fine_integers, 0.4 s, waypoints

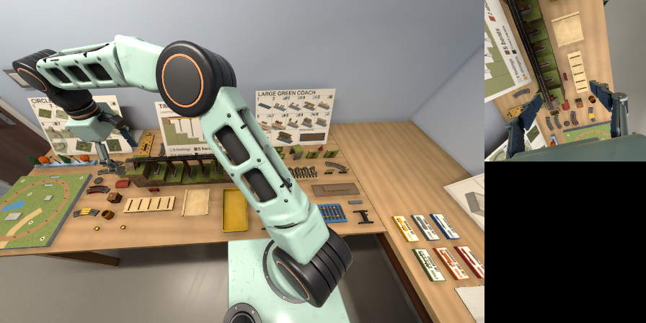R 370 505 268, 2 -1 -100, -100 0 -2, 110. Base. Camera -6 131 699, 61 -4 -79, -6 -100 0
37027,50540,26781,-22117,22209,-224,11005,0,0,0

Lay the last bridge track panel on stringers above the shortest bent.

35963,50488,26780,-22157,22249,-156,11005,-7,22,0
